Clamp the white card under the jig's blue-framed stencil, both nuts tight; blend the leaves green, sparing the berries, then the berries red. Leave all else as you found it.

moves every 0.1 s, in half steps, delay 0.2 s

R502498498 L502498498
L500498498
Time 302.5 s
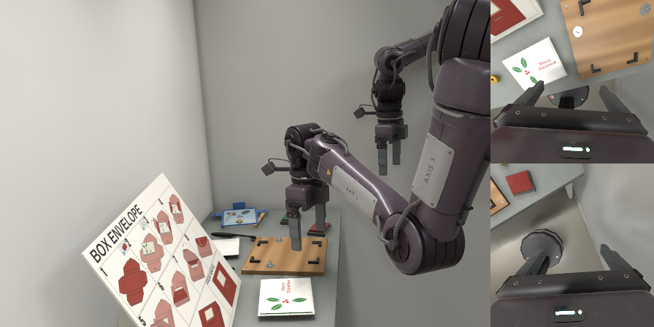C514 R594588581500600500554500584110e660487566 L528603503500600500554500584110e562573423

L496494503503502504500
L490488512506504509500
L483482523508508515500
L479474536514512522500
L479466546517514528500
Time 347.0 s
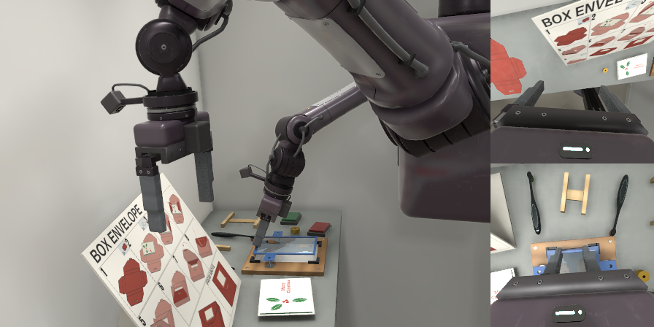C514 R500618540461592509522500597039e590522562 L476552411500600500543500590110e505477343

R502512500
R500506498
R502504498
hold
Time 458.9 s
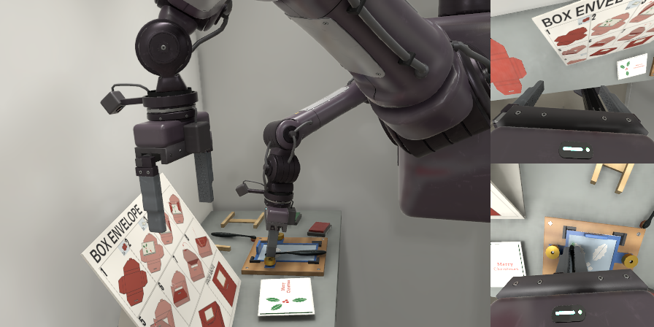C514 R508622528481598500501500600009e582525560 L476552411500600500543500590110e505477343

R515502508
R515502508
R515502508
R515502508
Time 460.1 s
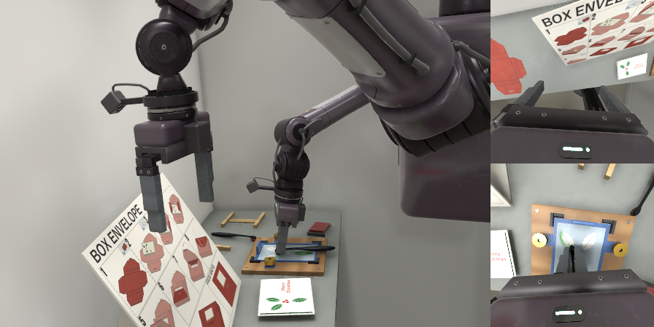C514 R513622534481598500501500600009e589525561 L477552411500600500543500590110e505477343

R488502498
R489502496
R489502496
R489502496
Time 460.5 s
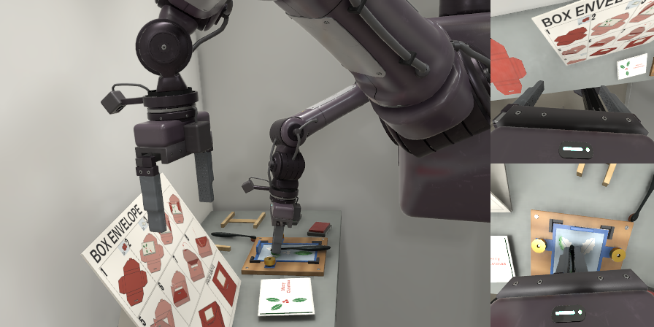C514 R510622534481598500501500600009e586525561 L476552411500600500543500590110e505477343

R491502493
R491502491
R491502491
R492502489e479494495
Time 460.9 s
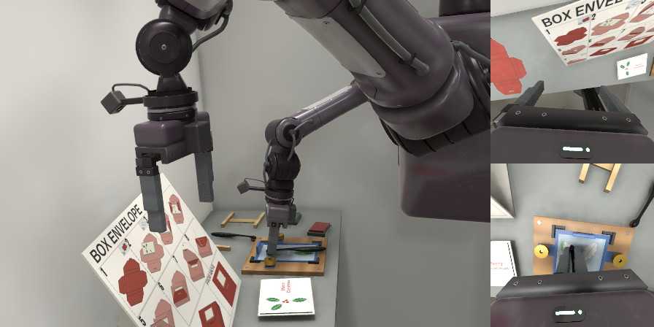C514 R508622533481598500501500600009e584525560 L476552411500600500543500590110e505477343

R494502489e481496495
R494502489
R498502488
R502502488
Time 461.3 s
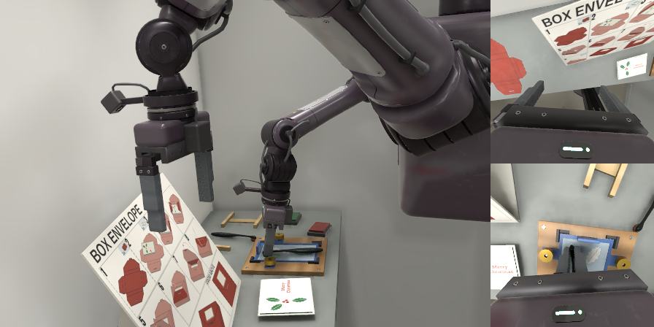C514 R505622531481598500501500600009e580525560 L476552411500600500543500590110e505477343

R509502491
R515502496
R518502499
R519502503
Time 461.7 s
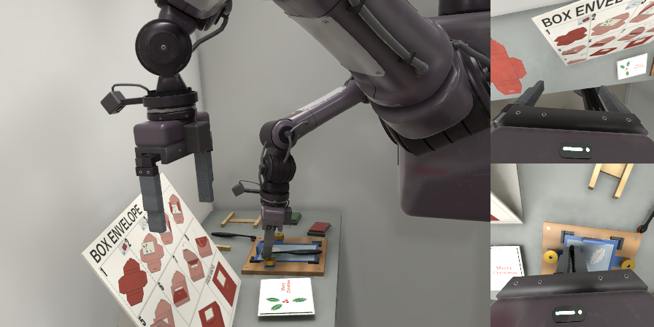C514 R505622529481598500501500600009e580525559 L476552411500600500543500590110e505477343

R517502503
R517502505
R517502507
R517502507
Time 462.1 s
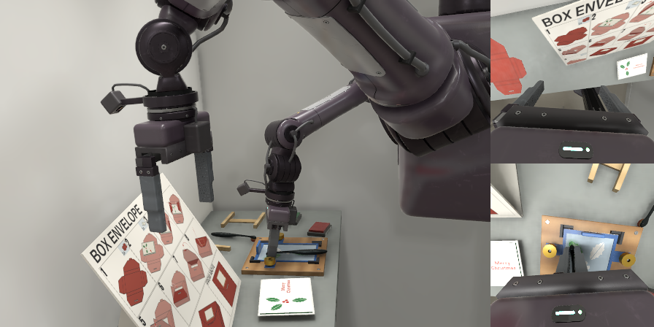C514 R508622530481598500501500600009e583525560 L477552411500600500543500590110e505477343

R517502507
R515502508
R514502510
R510502511
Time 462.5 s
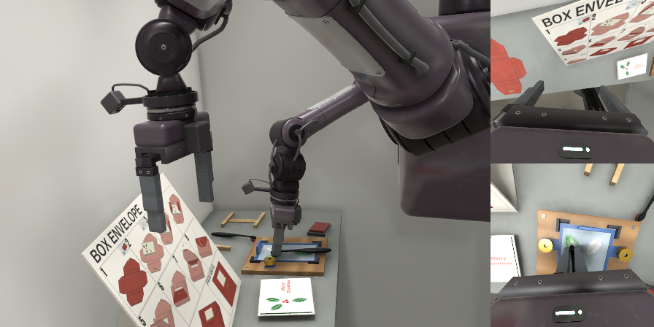C514 R511622531481598500501500600009e586525561 L476552411500600500543500590110e505477343

R503502508
R494502503
R490502500
R488502498
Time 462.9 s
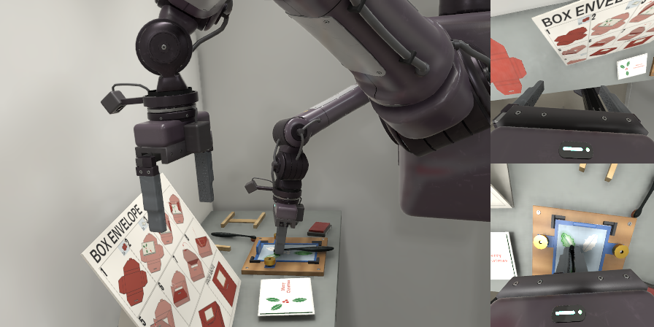C514 R512622533481598500501500600009e587525561 L477552411500600500543500590110e505477343

R487502496
R489502494
R491502491
R491502491
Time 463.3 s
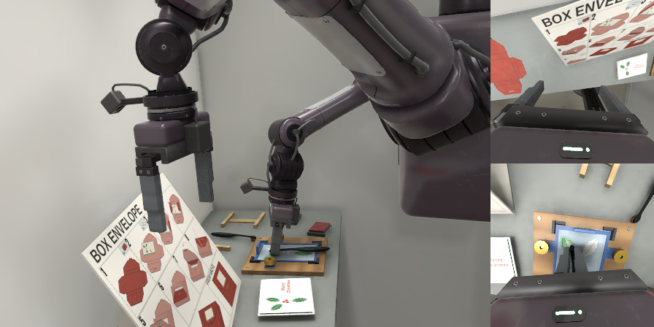C514 R509622533481598500501500600009e585525561 L476552411500600500543500590110e505477343

R491502491
R491502491
R492502489
R496502488
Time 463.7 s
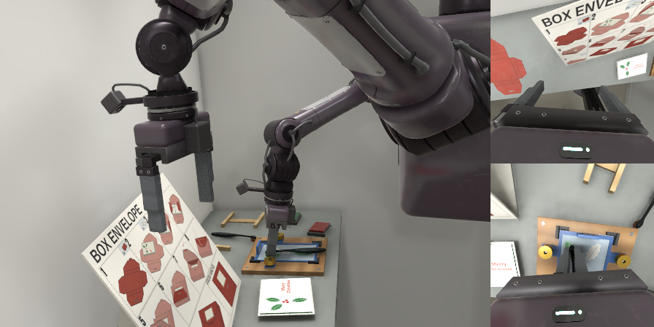C514 R507622531481598500501500600009e582525560 L477552411500600500543500590110e505477343

R505502495
R512502500
R515502504
R515502506
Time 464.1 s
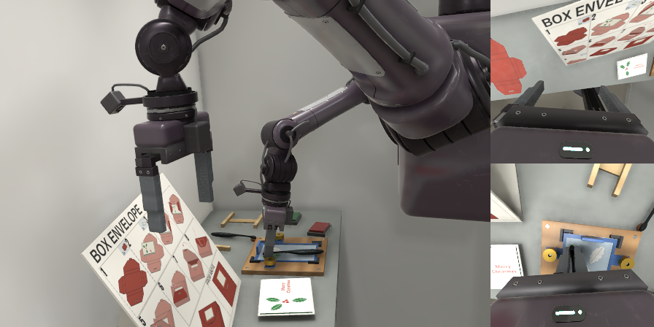C514 R506622530481598500501500600009e581526560 L476552411500600500543500590110e505477343

R515502508
R515502508
R515502506
R515502506
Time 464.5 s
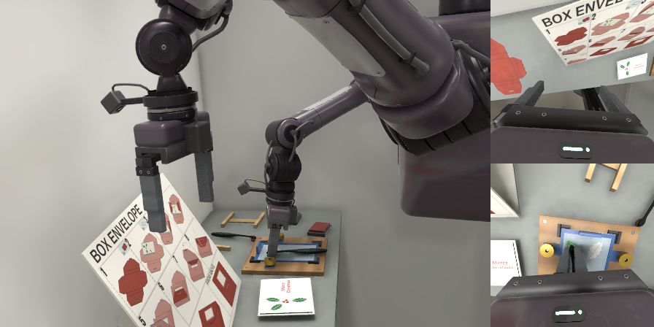C514 R509622531481598500501500600009e584525561 L476552411500600500543500590110e505477343

R517502505
R515502506
R511502504
R506502501
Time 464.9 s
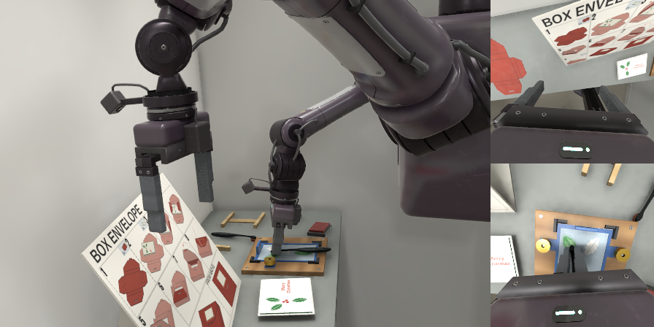C514 R511622532481598500501500600009e587525561 L476552411500600500543500590110e505477343

hold
hold
R504488499
R505472503e500484502
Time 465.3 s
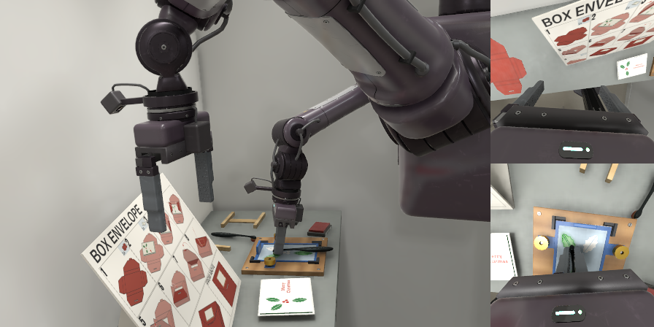C514 R512622533481598500501500600009e588525561 L476552411500600500543500590110e505477343

R505448519500502500500e509474503
R511438541500504500500
R520456574500508500500
R526482603500510498500
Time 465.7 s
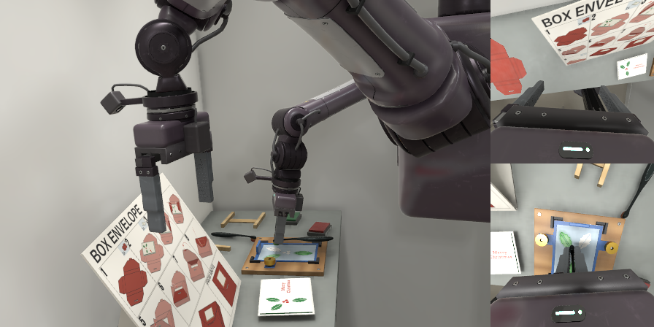C514 R513614536482598500502500600009e589522562 L476552411500600500543500590110e505477343

R529498617500510498500
R527500617502512500500
R527498617502512500500e518490501
R528498615500510500500
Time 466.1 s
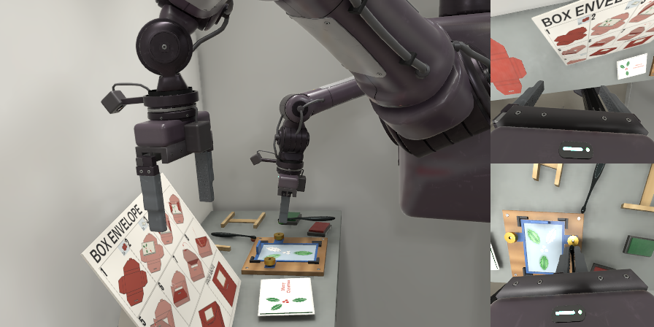C514 R518610559483598501509500600009e599520563 L477552411500600500543500590110e505477343

R526496615500510500500
R527502609502512500500
R522522588502510500500
R516540562
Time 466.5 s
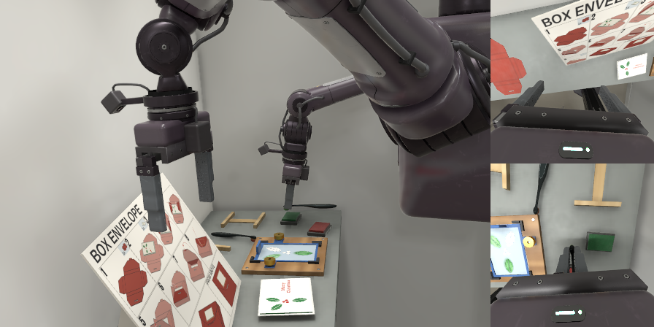C514 R524610585483598503517500598009e603518563 L477552411500600500543500590110e505477343

R507544531502502500500
R503536508
R502522500
R503506504500500500500
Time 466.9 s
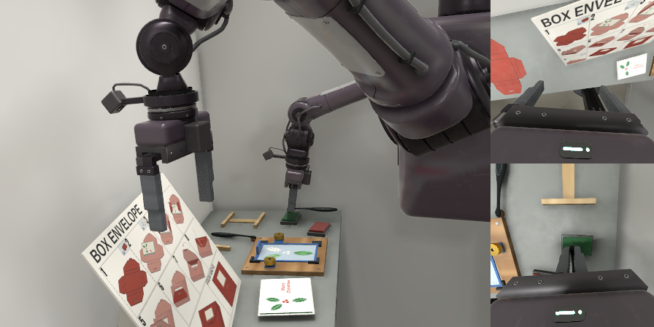C514 R526620597483599504521500598009e599522563 L476552411500600500543500590110e505477343

R505500507
R506500509
R506500509
R506500509
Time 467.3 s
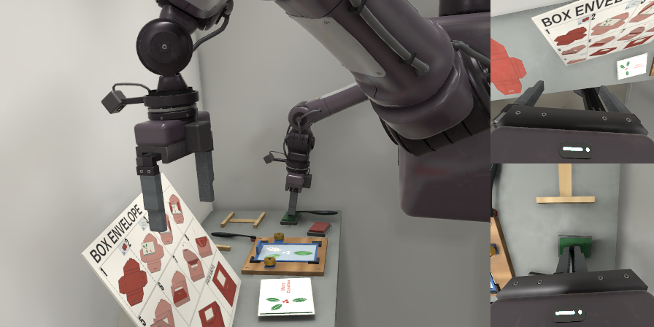C514 R527621598483599504521500598009e599522563 L477552411500600500543500590110e505477343

R505500507
R505500505
R505500505
R505500503
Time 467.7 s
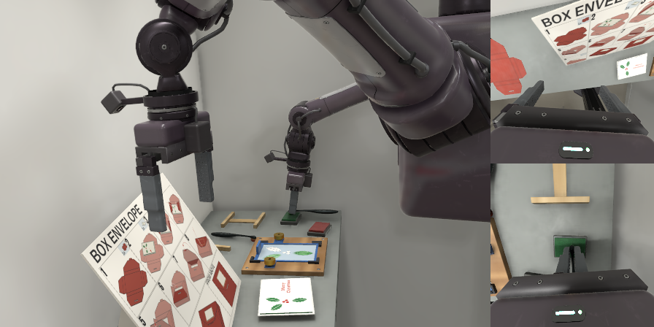C514 R527621601483599504521500598009e598522563 L477552411500600500543500590110e505477343

hold
R502500500
hold
hold
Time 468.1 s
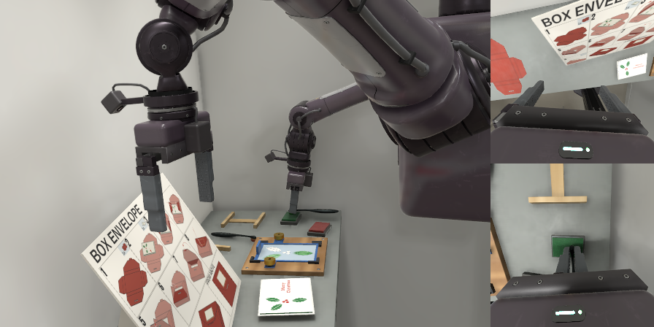C514 R528621602483599504521500598009e598522563 L477552411500600500543500590110e505477343

R502488498
R501472494
R494454477
R487446454500496500500
R476460423500494500500e506484501
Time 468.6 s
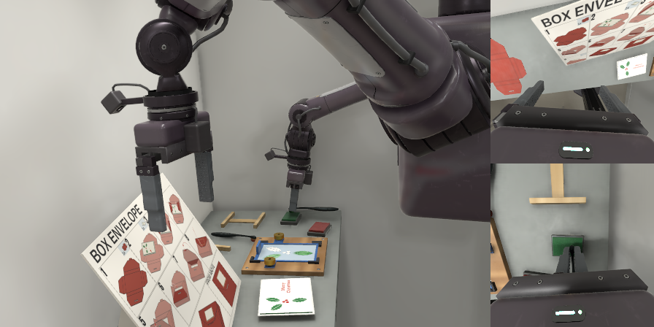C514 R528618602483599504521500598009e599522563 L476552411500600500543500590110e505477343

R468484398500492500500e496488501
R464496388500490500500
R464500388500490500500
R466500388498492500500
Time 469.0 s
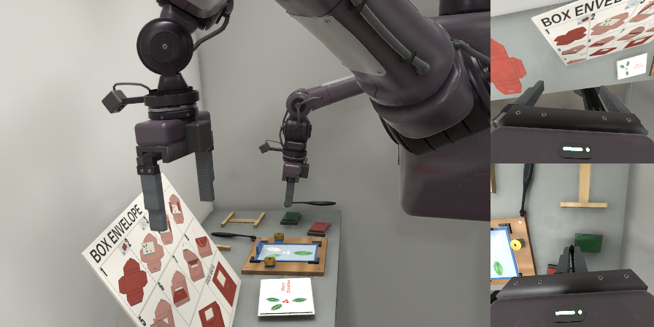C514 R522611583483599503516499599009e601518563 L477552411500600500543500590110e505477343

R466498388498492500500
R466498388500490500500
R466498390500490500500e442498495
R464498390500492500500
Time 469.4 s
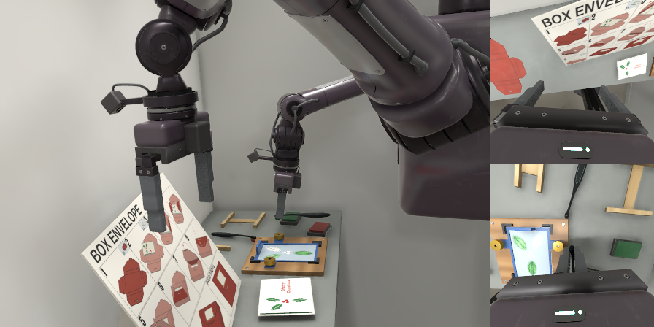C514 R514611559483599502509500600009e595520563 L477552411500600500543500590110e505477343

R465502394500492500500
R474522411498492500500
R482540436498494500500
R493542467
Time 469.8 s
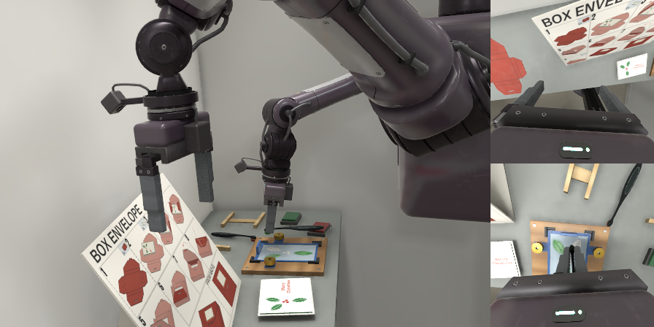C514 R507611538483599501504499600009e585520561 L476552411500600500543500590110e505477343

R500532490
R502516500
hold
hold
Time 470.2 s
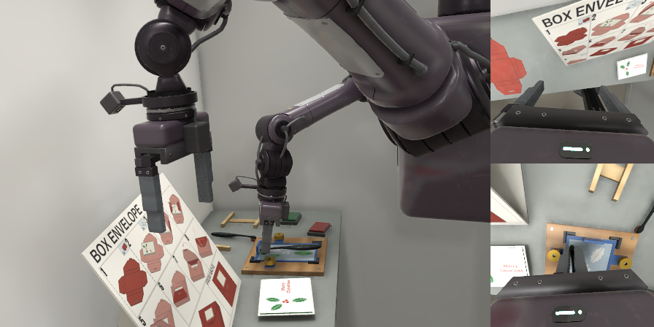C514 R504619529483599500501500600009e578524559 L476552411500600500543500590110e505477343

hold
R502504500
R502508500
R502508500
R502506502
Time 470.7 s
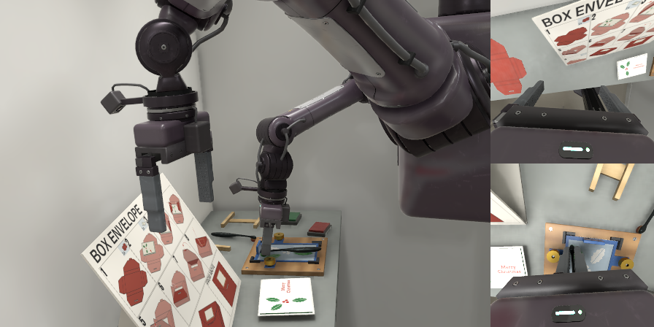C514 R504620529483599500501500600009e578525559 L476552411500600500543500590110e505477343

R505504505
R506502511502500500500
R508502513
R510502513500500500500
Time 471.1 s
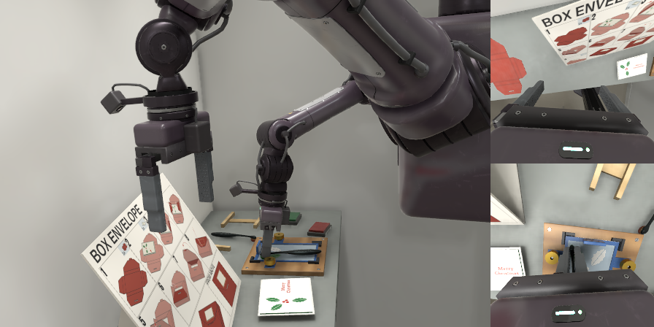C514 R504622529483598500501500600009e578526559 L476552411500600500543500590110e505477343

R512502510
R516502510
R515502508
R515502506
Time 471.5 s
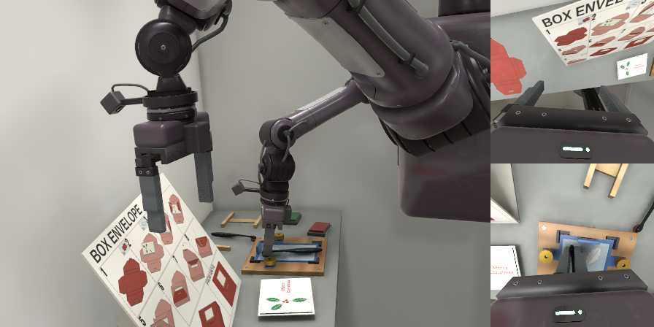C514 R505622532482598500501500600009e581525560 L476552411500600500543500590110e505477343

R517502505
R517502505
R517502505
R517502503
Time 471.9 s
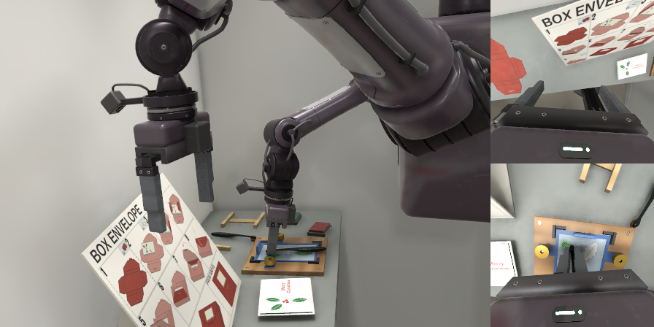C514 R508622533482598500501500600009e584525560 L476552411500600500543500590110e505477343

R516502501
R518502499
R518502497e504496501
R515502494e498492500
